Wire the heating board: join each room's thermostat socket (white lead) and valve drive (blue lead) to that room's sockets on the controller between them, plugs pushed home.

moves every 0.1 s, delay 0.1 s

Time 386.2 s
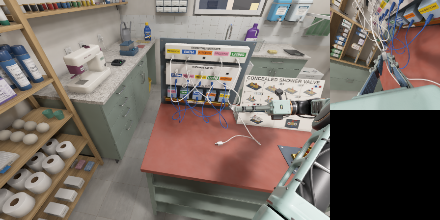C540 R595605388410521539540577550016e602552304

R507473529483522523500
R505473531483522523500
R502473532484522522500
R497473535484521521500
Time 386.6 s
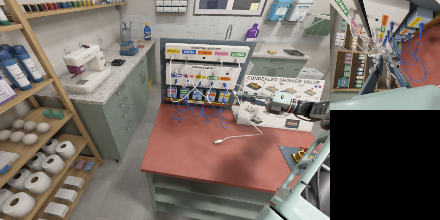C540 R596594400421506561523595521016e601547301

R492473538485519520500
R488476538489514515500
R487483535493510509500e482489508
R492497529496505505500
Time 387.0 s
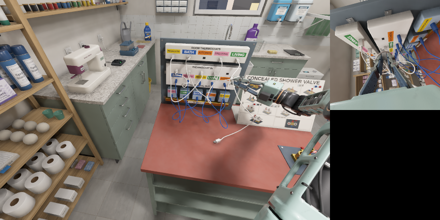C540 R592584416435501576502600501016e593539301

R498509522
R501510512
hold
hold
